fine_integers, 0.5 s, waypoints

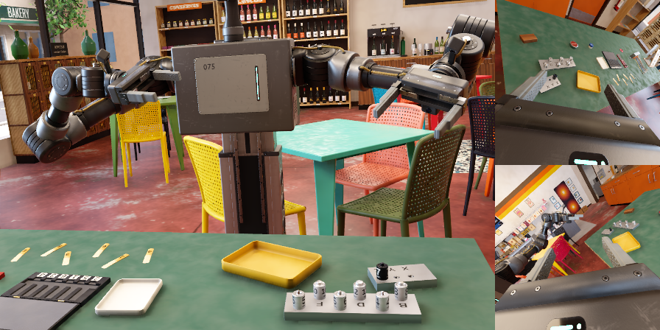R 479 -88 333, 32 94 -7, 86 -33 -38, 89. L 652 427 259, 66 -58 -47, -53 -81 25, 110. Camera 1573 295 408, -96 -18 -23, -16 98 -7
47896,-8782,33320,-16150,-7264,-11300,8916,65151,42746,25901,22832,-5017,12229,11000

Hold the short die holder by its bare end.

49909,-3976,33762,-17193,-1452,-6555,8316,72611,43700,23384,20842,-9206,12862,11000
